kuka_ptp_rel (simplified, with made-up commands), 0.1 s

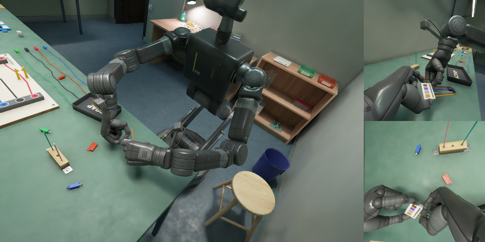R joints 83 9 -60 60 78 -87 80, 586 46 51, -49 64 -59, 64 -19 -74, 0, tips 19 39 106, 19 51 108, 6 44 67, -10 42 59, -22 41 54. L joints 53 24 -23 80 88 -67 -4, 595 77 66, -21 -72 -67, -83 49 -27, 26, tips 14 -17 124, 17 -71 126, 7 -45 62, -10 -44 55, -22 -42 51. Torso joints 177. Base. Camera 859 400 597, -65 -37 -66, -66 71 24

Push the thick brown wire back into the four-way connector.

R: PTP_REL {A1 0.03, A2 -0.03, A3 0.01, A4 -0.07, A5 0.01, A6 -0.01, A7 -0.03}
R: SET_thumb({thumb_x -0.5, thumb_y -5.6, thumb_z 3.5})
R: SET_index({index_x -1.1, index_y 5.4, index_z 3.0})
L: GRIP(11.6)
L: SET_thumb({thumb_x 0.0, thumb_y -1.2, thumb_z 0.0})
L: SET_index({index_x 0.1, index_y 1.0, index_z -0.4})
